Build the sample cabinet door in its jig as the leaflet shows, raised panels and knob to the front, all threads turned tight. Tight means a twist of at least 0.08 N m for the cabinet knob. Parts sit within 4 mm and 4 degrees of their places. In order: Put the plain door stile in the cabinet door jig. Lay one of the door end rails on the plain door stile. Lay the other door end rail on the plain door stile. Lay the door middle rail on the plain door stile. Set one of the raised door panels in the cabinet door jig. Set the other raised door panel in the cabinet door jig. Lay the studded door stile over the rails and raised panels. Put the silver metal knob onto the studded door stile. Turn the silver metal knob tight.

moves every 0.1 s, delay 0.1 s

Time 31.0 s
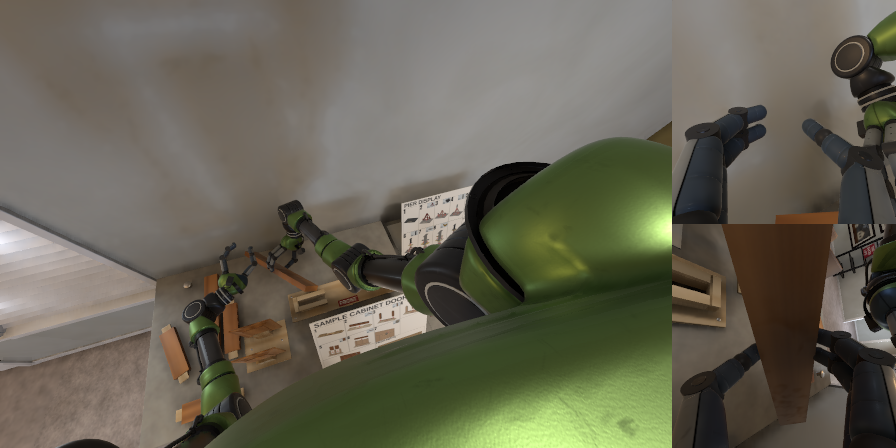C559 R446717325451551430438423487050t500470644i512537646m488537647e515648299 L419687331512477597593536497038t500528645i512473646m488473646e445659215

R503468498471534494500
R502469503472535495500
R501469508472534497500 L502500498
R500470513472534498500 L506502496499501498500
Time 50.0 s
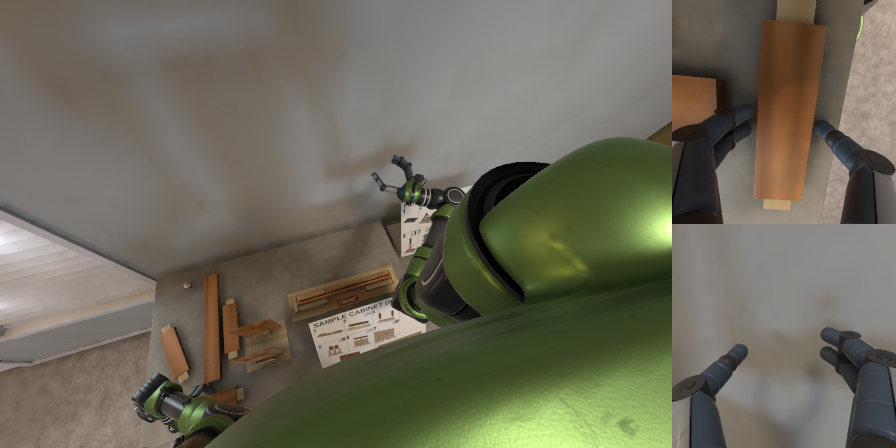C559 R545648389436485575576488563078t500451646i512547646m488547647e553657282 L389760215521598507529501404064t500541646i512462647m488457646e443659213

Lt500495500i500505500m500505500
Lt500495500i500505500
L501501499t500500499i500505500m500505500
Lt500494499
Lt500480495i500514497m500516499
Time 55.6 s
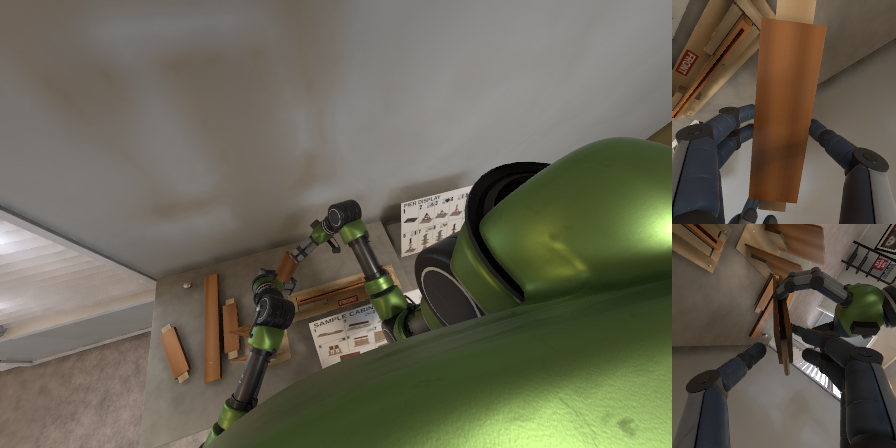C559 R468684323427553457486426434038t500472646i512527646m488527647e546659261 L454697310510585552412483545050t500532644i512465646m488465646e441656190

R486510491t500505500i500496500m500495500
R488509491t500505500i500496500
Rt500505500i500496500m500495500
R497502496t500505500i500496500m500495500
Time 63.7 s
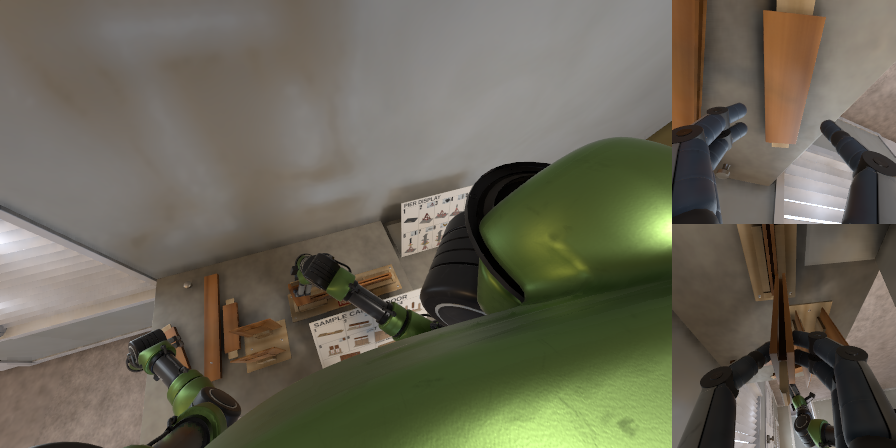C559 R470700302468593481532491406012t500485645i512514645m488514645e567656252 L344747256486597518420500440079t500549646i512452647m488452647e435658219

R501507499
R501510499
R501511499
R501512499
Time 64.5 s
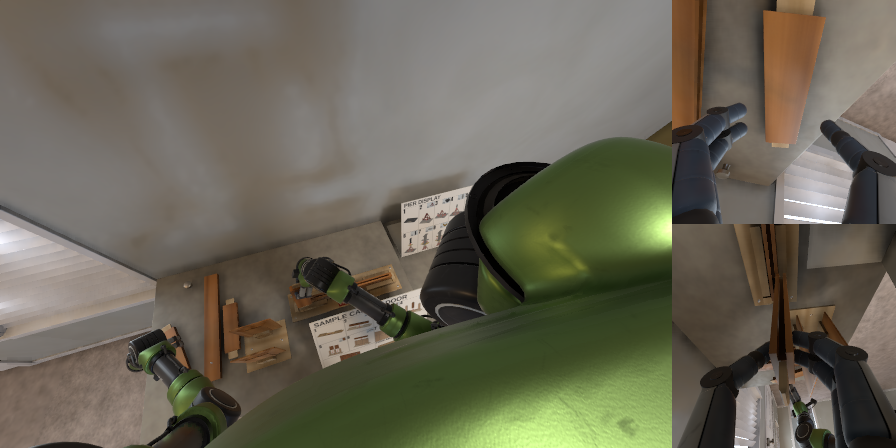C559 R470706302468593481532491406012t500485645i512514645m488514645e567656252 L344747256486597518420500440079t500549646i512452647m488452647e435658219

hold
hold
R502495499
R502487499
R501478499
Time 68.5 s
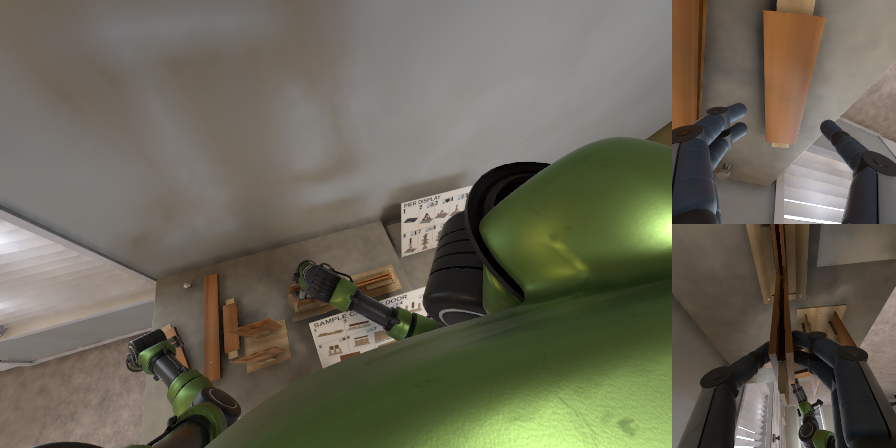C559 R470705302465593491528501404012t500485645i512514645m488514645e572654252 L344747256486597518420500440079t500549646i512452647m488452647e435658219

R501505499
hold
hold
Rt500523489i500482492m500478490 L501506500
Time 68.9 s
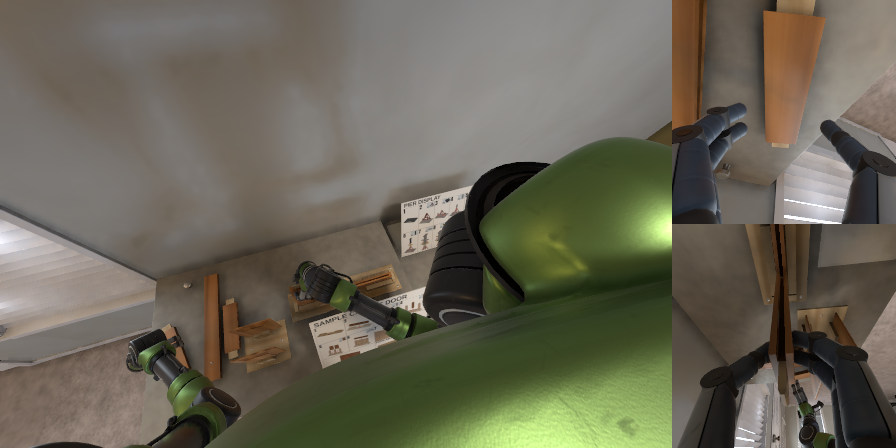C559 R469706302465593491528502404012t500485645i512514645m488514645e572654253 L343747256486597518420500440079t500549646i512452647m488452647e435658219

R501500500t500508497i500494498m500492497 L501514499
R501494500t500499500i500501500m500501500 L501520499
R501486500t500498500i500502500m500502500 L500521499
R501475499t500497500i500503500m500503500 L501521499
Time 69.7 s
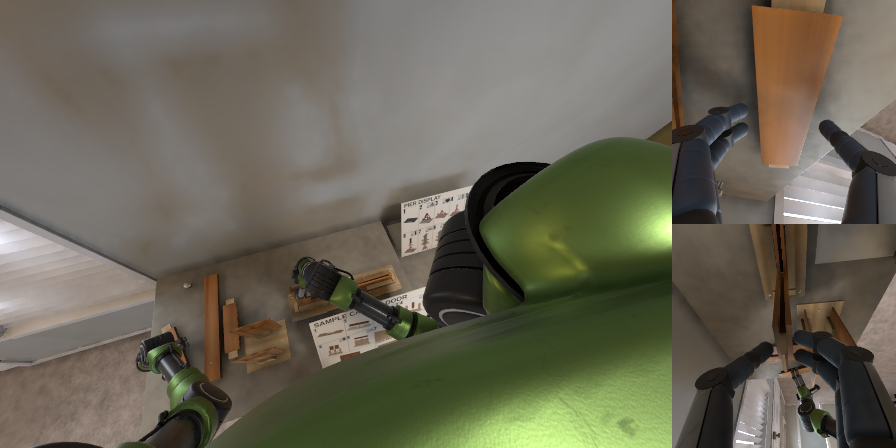C559 R470695302465593491528502404028t500477645i512522646m488521646e571655253 L344759256486597518420500440072t500545646i512456647m488456647e429657222

R501478499t500498500 L501503500t500495500i500505500m500505500
R501486499 Lt500495500i500505500m500505500
Rm500501500 L501501499t500495500i500505500m500505500
Lt500495500i500505500m500505500
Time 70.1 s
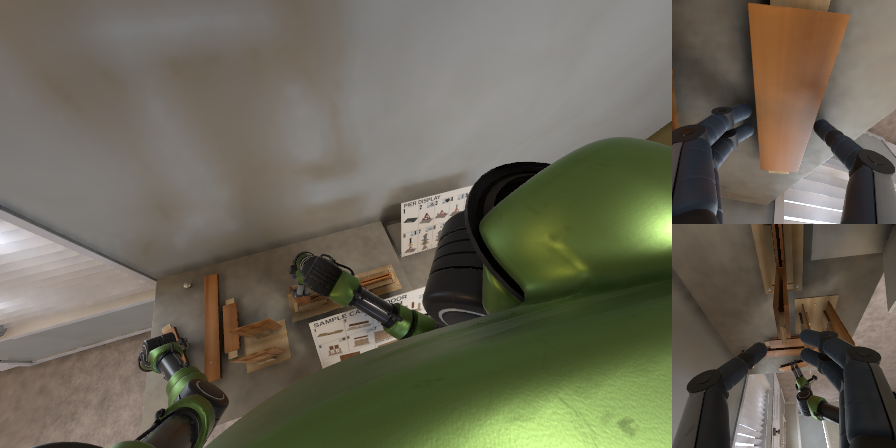C559 R470688302465593491528501404035t500473645i512525646m488525647e570655253 L343760256486597518420500440064t500541646i512458646m488460647e428657223

Lt500495500m500505500
Lt500500499m500505500
Lt500501500m500505500
Lt500487497i500510499m500509498
Lt500472492i500521497m500518495
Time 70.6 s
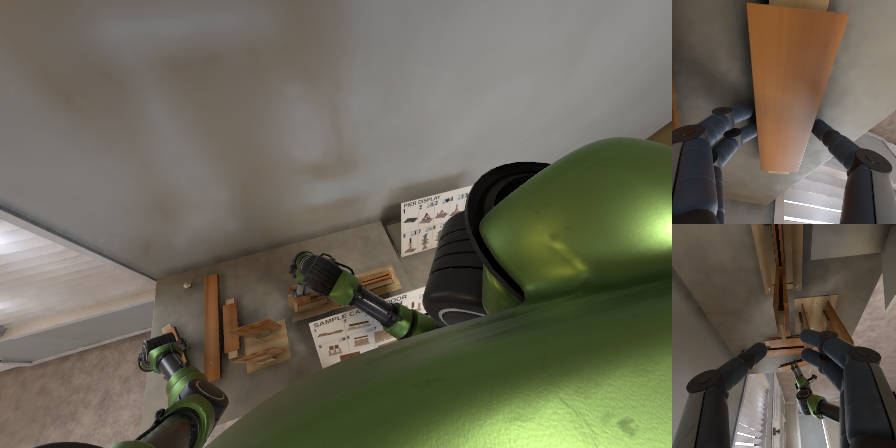C559 R470688302465593490528501404035t500473645i512525646m488526647e569655253 L343760256487597518420500440059t500538645i512458646m488466647e428657223

Lt500462486i500528494m500526492
R500500499t500499500i500502500m500501500 L501499499t500467488i500523496m500530491
R496498500497503501500 L501492499t500467488i500525495m500534490
R492497500492507502500 L501483500i500526495
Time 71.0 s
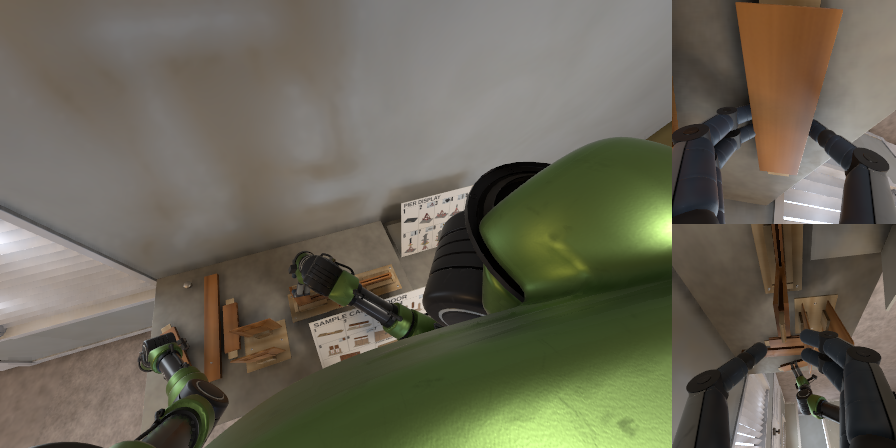C559 R470688302465593490528501404036t500473645i512526646m488526647e569655253 L343760256486597518420500439049t500531644i512464645m488464646e428657223

R487495501486511504500 L504475504499502499500
R484495502481514505500 L509470510499505497500
R480495505476518505500 L518468519498510494500
R478496509472520504500 L526467528497515491500
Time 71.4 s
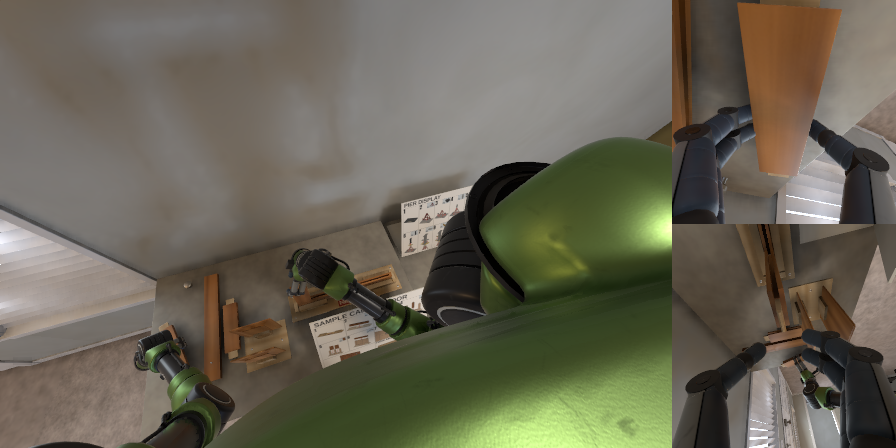C559 R465687302459589480515485402038t500472645i512527646m488527647e561657256 L345752258489598517418501442049t500531644i512464646m488464646e434658220

R477499515468523503500 L535466537496520488500
R477502519465523502500 L541464543496524486500
R478506523464524501500 L545462547496527484500
R480508526463524499500 L547460548496528483500
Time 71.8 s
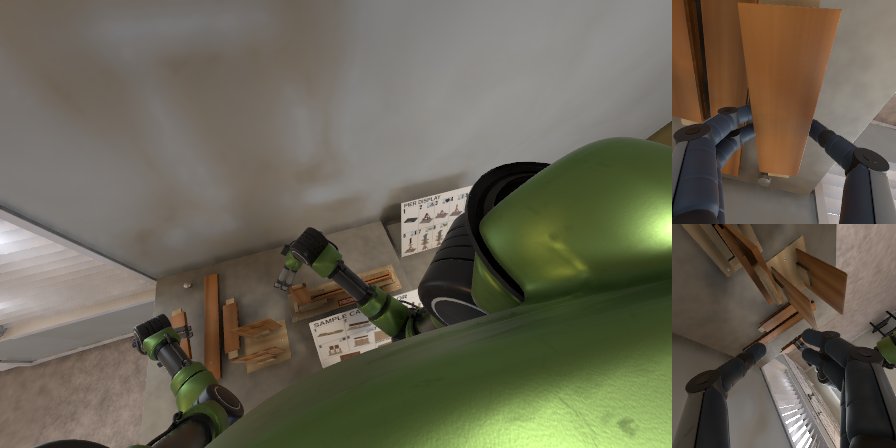C559 R457686306449578463494454412038t500472645i512527646m488527647e550659261 L356742268503599514409509459049t500531644i512464646m488464646e437658220

R481509527463524498500 L547459548497530482500
R482510527463523498500 L548458547498530482500
R482511527463523498500 L548458547499531481500
R483511526463522498500 L549458546499531482500
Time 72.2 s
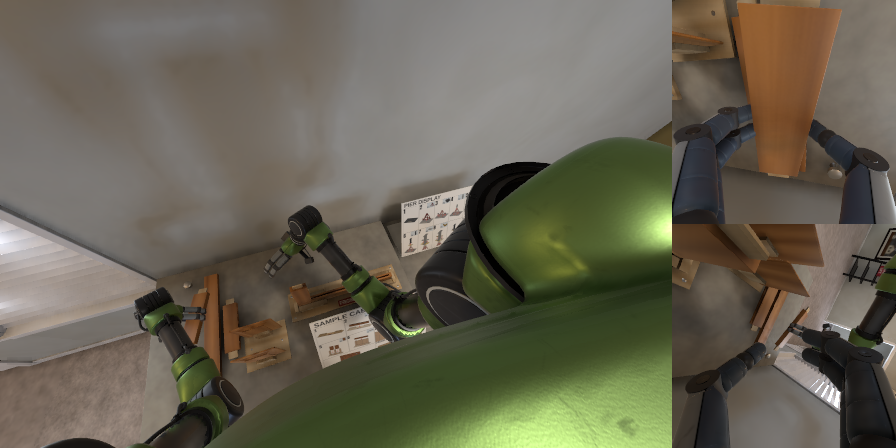C559 R449690316435555447471418451038t500472645i512527646m488527647e536658275 L374727286529596503404529495049t500531644i512464646m488465646e435658225

R483512526463522498500 L549457546500532482500
R484512525463521498500 L549457544500531482500
R484512523464520497500 L547459542501530483500
R485512521467519497500 L544461539501528484500
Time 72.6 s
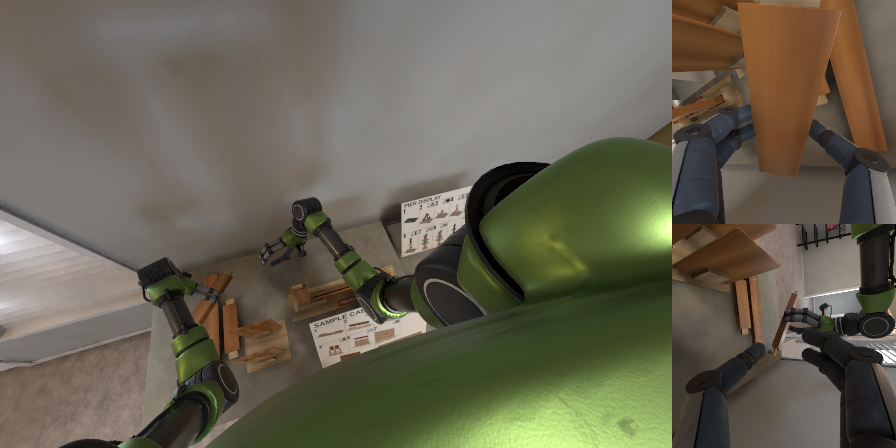C559 R442693325422532446462408500038t500472645i512527646m488527647e529656286 L391712301546588488417547529049t500531644i512464646m488465646e432655235

R487511517471516498500 L538466533501525486500
R489509513476514498500 L533471528501521488500
R492507509482511498500 L525477521501516491500
R494505506487508498500 L519483515501512494500
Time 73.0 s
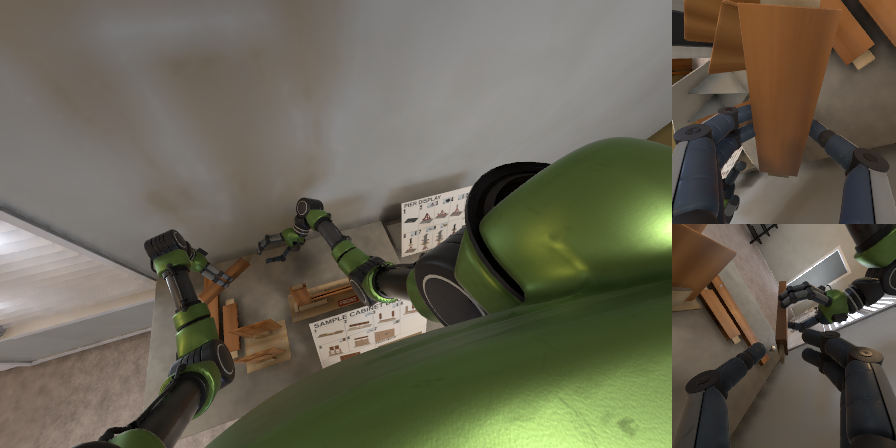C559 R437697330413516453463416539038t500472645i512527646m488527647e526653293 L404701312553580474437558551049t500531644i512464646m488465646e429652244

R497502503492505499500 L511489507t500469489i500526493
L506494503500503498500
hold
hold
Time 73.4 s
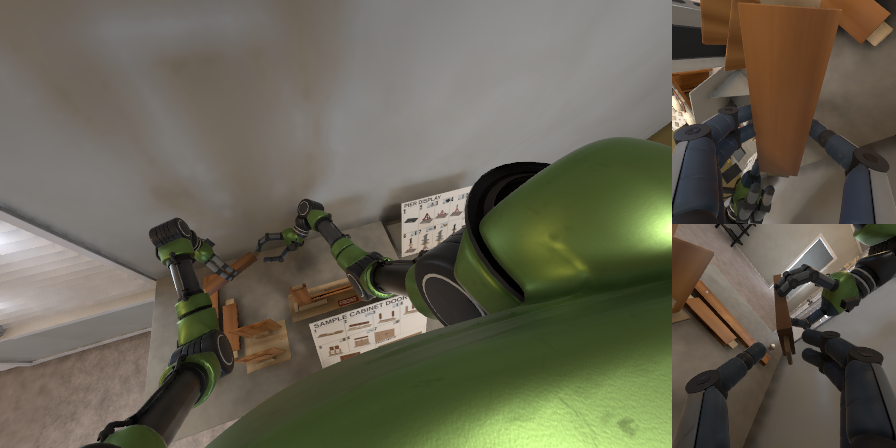C559 R435698332411513457465420549038t500472645i512527646m488527647e525652295 L408697315554578470444561556049t500531644i512464646m488465646e429651246

hold
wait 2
R507496505501501500500 L494498502501498500500
R514491512502502500500 L488497504501497501500
R523485520504503501500 L481496507501495502500
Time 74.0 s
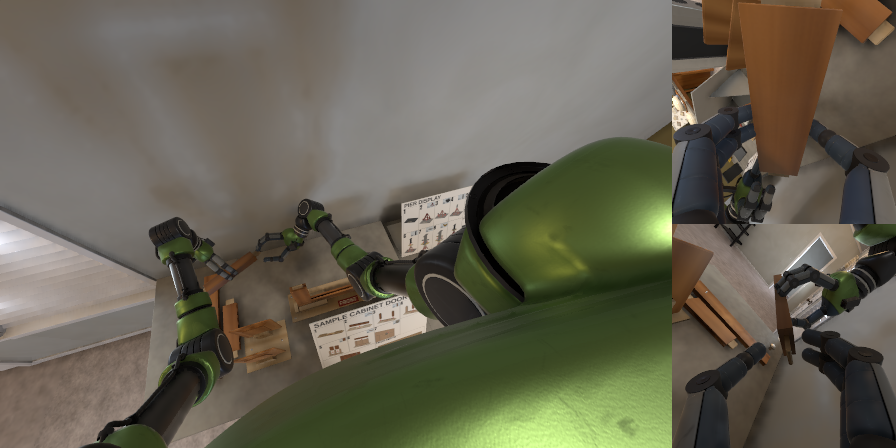C559 R437697333410514458465420549038t500472645i512527646m488527647e526652295 L407697316555578471443561556049t500531644i512464646m488465646e428650247

R530481525505505501500 L477495509501495502500
R540476531506507502500 L475495510501494502500
R547471536507509502500 L475494510501494502500
R553467539509511502500 L480495508501495502500
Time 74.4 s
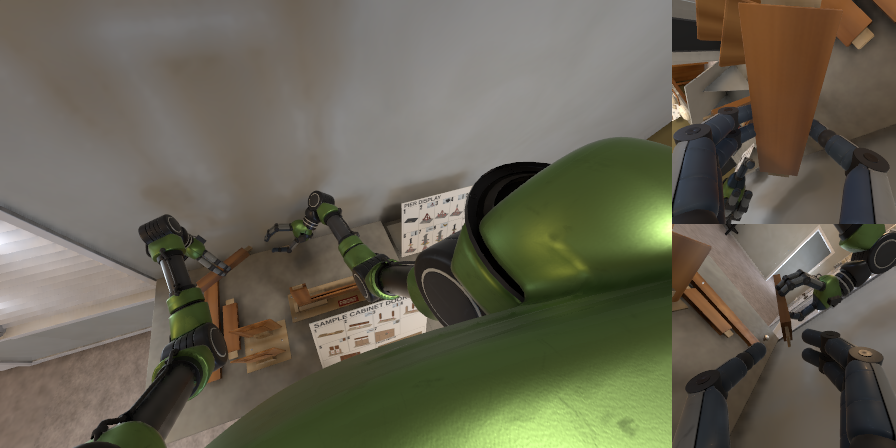C559 R445692341408515463468417546038t500472645i512527646m488527647e530654294 L400696319555579474439559553049t500531644i512464646m488465646e425648250

R556465539511513502500 L484495506501496502500
R558464538512516502500 L491497503
R559464536512517502500
R558465534512518502500
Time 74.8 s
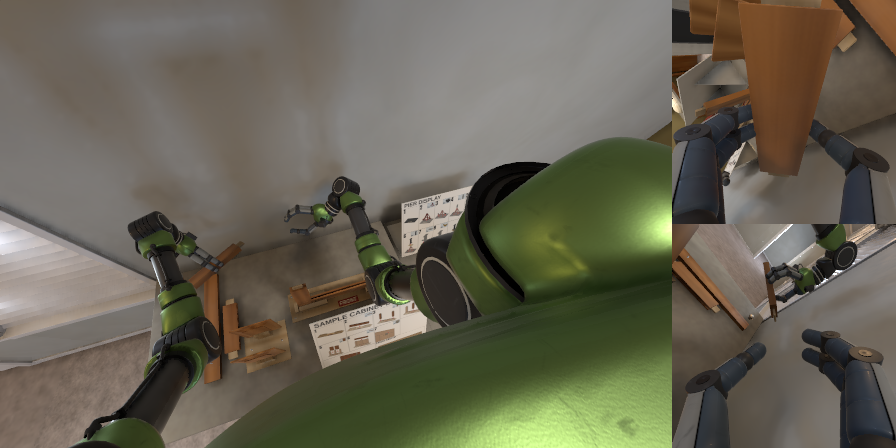C559 R466679357403517482478411539038t500472645i512527646m488527647e539656289 L394695322555581478435558550049t500531644i512464646m488465646e421646252

R555467531512518502500
R547471526511516501500
R539475522509513501500
R530481516507510501500
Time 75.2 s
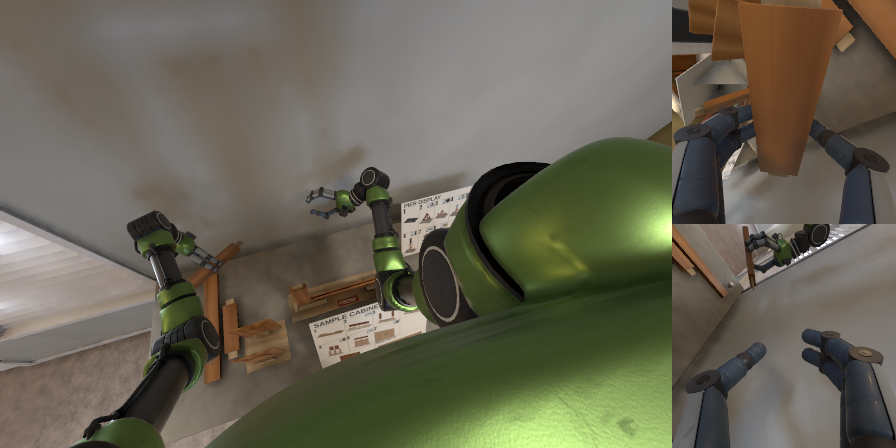C559 R483669367401516502485406531038t500472645i512527646m488527647e542657286 L394695322555581478435558550049t500531644i512464646m488465646e421646252

R522486512505507501500
R513492506
R506495502501502500500
hold
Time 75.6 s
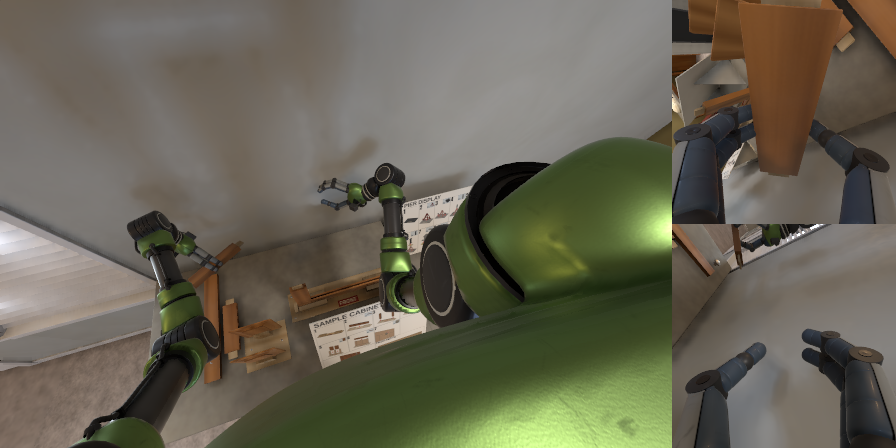C559 R492664373402515513489404526038t500472645i512527646m488527647e544657285 L394695322555581478435557550049t500531644i512464646m488465646e421646252

hold
hold
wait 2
R499500498 L500499498
hold
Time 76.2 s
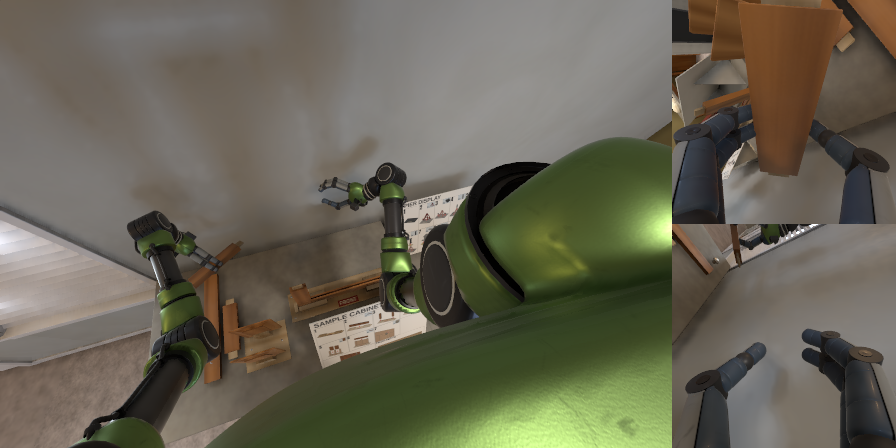C559 R492663373402515513489404526038t500472645i512527646m488527647e544657285 L394695322555581478435557550049t500531644i512464646m488465646e421646252

hold
hold
hold
B497504493
B491510481
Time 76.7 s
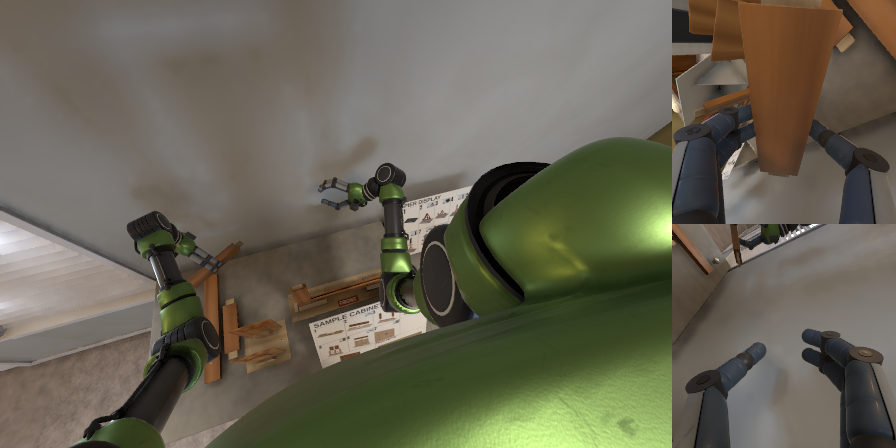C559 R492664373402515513489404526038t500472645i512527646m488527647e544657284 L394695321555581478435558550049t500531644i512464646m488465646e421646252

B485517468
B480524456
B475531445
B471536435
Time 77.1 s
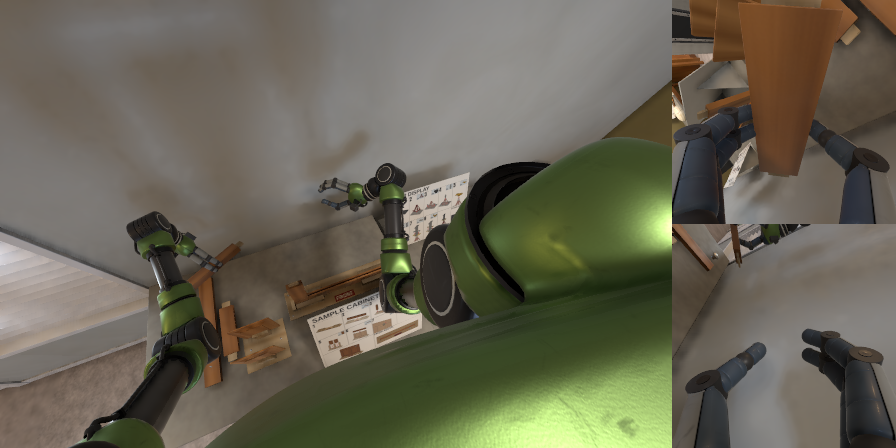C559 R491664371402515513489404526038t500472645i512527646m488527647e544657280 L393695320554581478435557550049t500531644i512464646m488465646e421646250

Lt500469490m500534489 B468540429
B467542424
B466543422
B467543423
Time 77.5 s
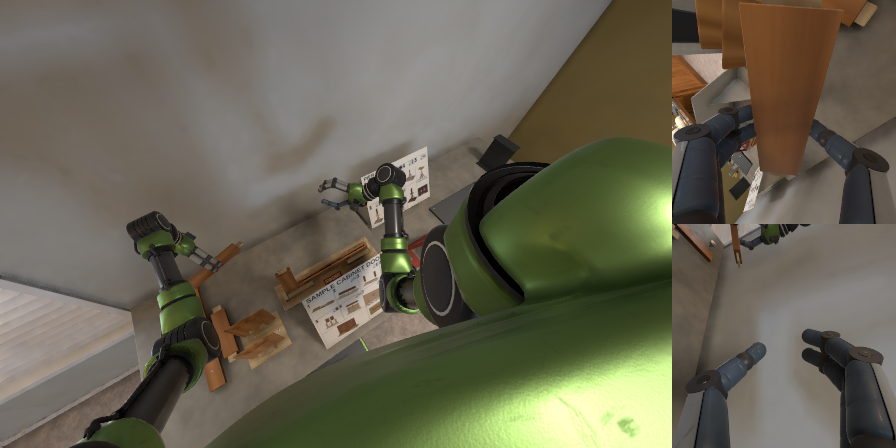C559 R491664373402515513489404526038t500472645i512527646m488527647e544657285 L393695321555581478435557550050t500532644i512465646m488465646e421646252

B468541426
B470538432
B473533440
B478527450
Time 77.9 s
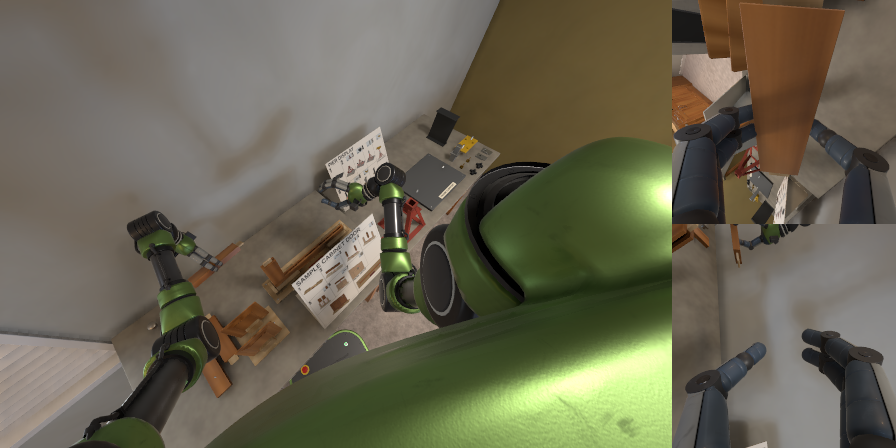C559 R491664373402515513489404526038t500472645i512527646m488527647e544657286 L393695322555581478435557550050t500532644i512465646m488466646e421646253

B483521461
B488514474
L501500501 B494506487
hold
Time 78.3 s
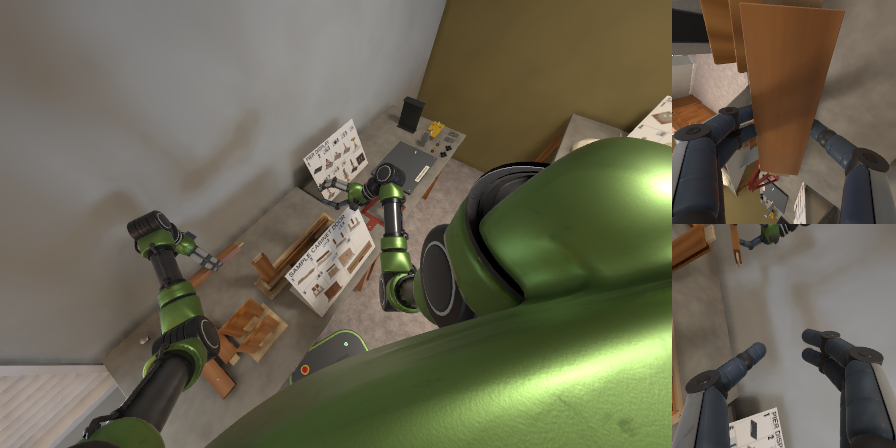C559 R491664374402515513489404526038t500472645i512527646m488527647e545657287 L394695323555581478435557550050t500532644i512465646m488466646e422646254

hold
hold
hold
hold
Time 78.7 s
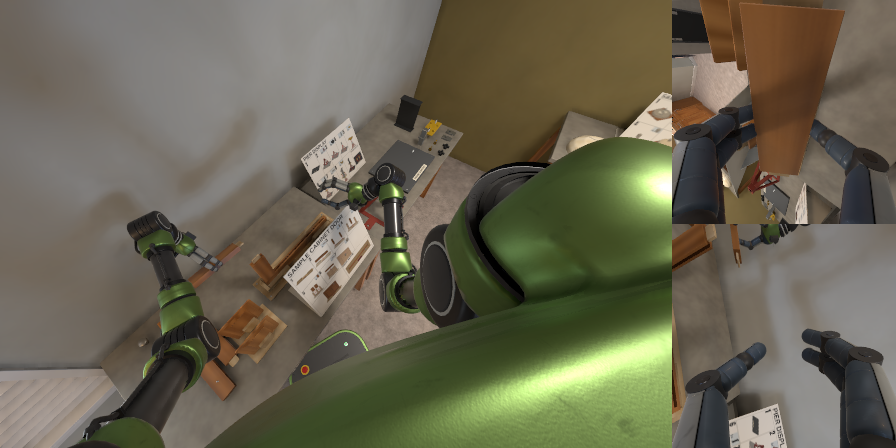C559 R491664372402515513489404526038t500472645i512527646m488527647e544657284 L393695321555581478435558550050t500532644i512465646m488466646e421646251

R500498497
hold
hold
hold
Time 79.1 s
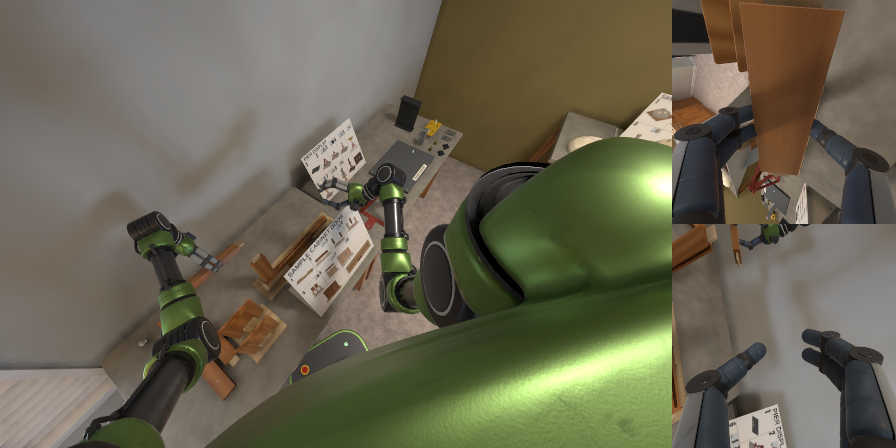C559 R492664373402515513489404526038t500472645i512527646m488527647e544657286 L394695322555581478435557550050t500532644i512465646m488466646e422646253

hold
hold
hold
R492504496499498501500 L507496505501502501500
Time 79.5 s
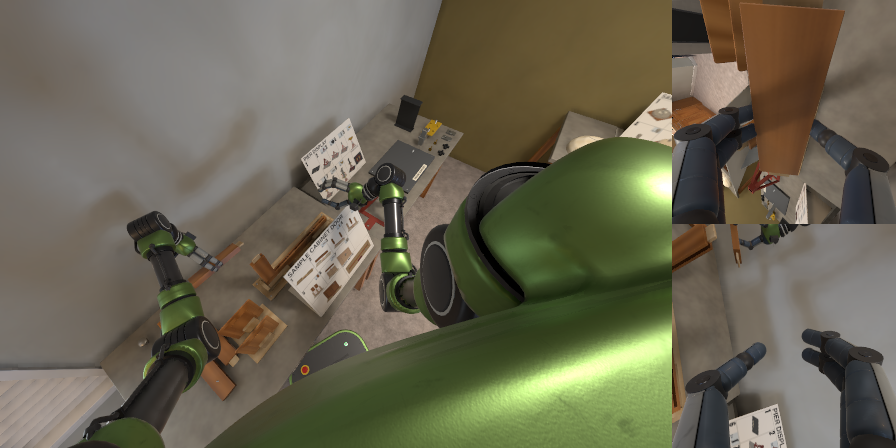C559 R492664373402515513489404526038t500472645i512527646m488527647e544657285 L394695321555581478435557550050t500532644i512465646m488466646e421646252

R484509494497495502500 L515492512501505501500
R473517491495491504500 L526488522501508502500
R466522489494489505500 L533484529502511503500
R458526486493487506500 L542481537503513504500
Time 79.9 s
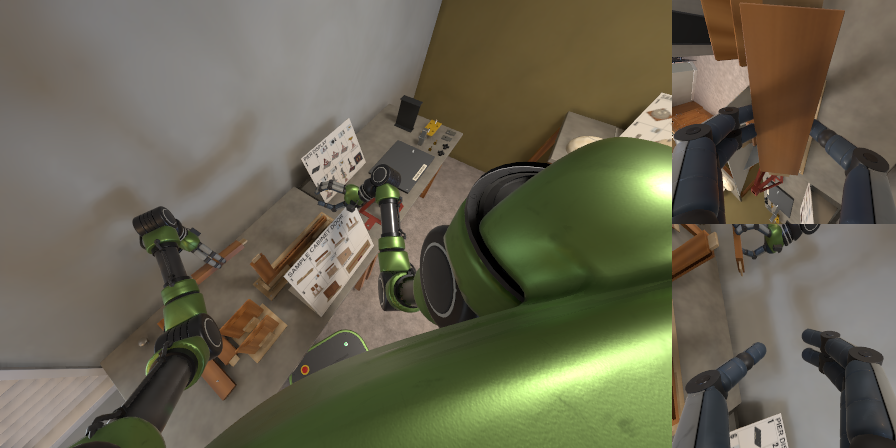C559 R485667371401513506490405529038t500472645i512527646m488527647e543657288 L399693327552582475438556555050t500532644i512465646m488466646e424645256

R454528485493487506500 L549477542504515504500
R456527484493487506500 L553476543504516504500
R460524485494489505500 L552475542504516504500
R468519488495492504500 L547477537504514504500
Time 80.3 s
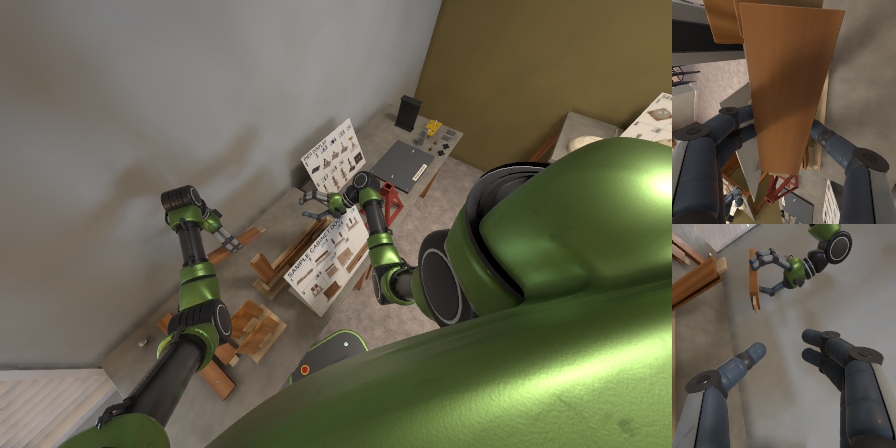C559 R472676366401506492492407535038t500472645i512527646m488527647e540655291 L413686339544585471445551566050t500532644i512465646m488466646e428642263

R476514492497494503500 L541480532504512504500
R486508495 L532485523503509503500
L523488516503506502500
L513493508
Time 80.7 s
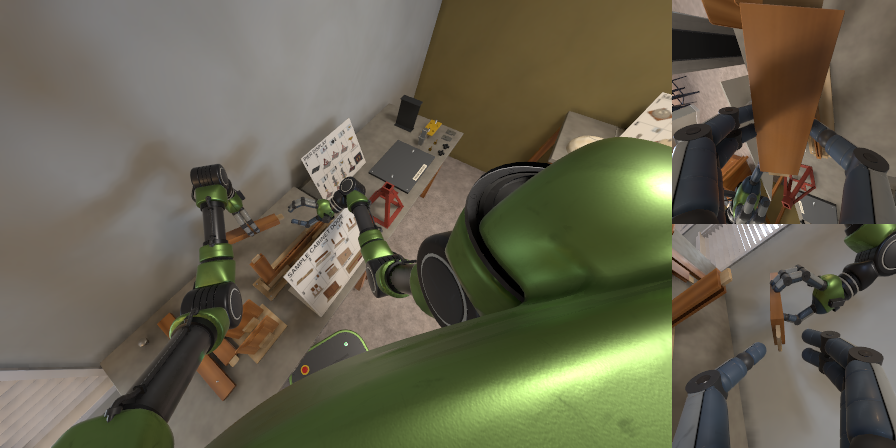C559 R462682363401501483493408539038t500472645i512527646m488527647e537654295 L428680351535588468453546576050t500532644i512465646m488466646e435637271

hold
hold
L499499499
R500499498499500500500
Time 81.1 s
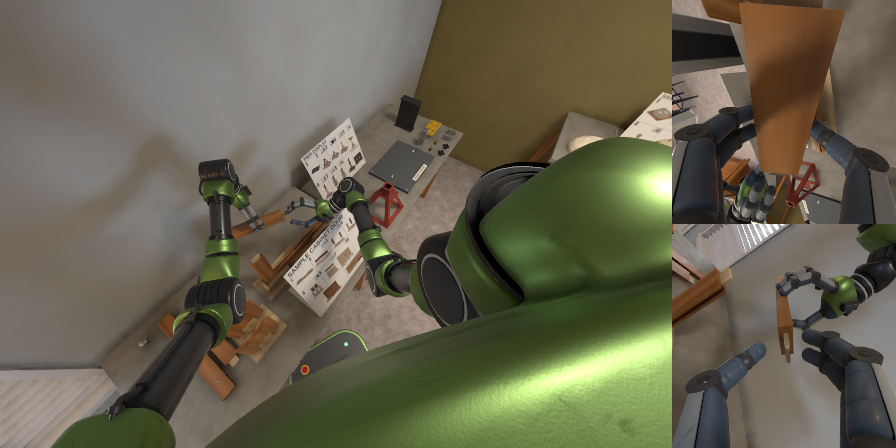C559 R462682363401501483493408538038t500472645i512527646m488527647e536654296 L431678353533589468455544578050t500532644i512465646m488466646e436636273

L499499499500501500500
hold
L500499498
R499499499
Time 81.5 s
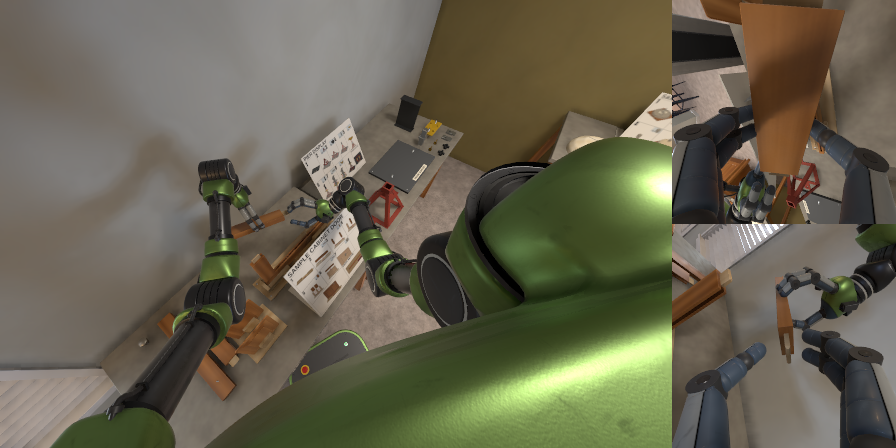C559 R462682363401501483493408539038t500472645i512527646m488527647e536654296 L431678353533589468456544578050t500532644i512465646m488466646e436635273

R493499498501500500500
R486499498
R480499496
R478499496
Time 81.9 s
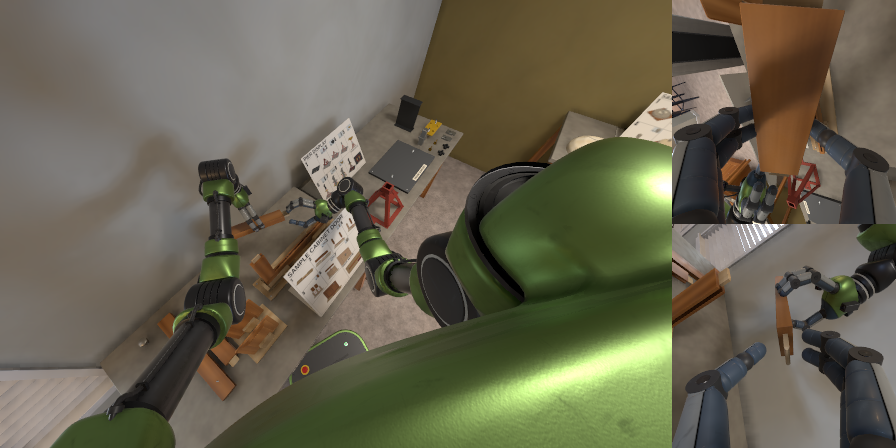C559 R460682363401501483493408539038t500472645i512527646m488527647e536654296 L431678353533589468456544578050t500532644i512465646m488466646e436635273

R477499495
R478499495t500504500i500496500m500496500
R480499495t500505500i500495500m500495500
R484499496m500495500
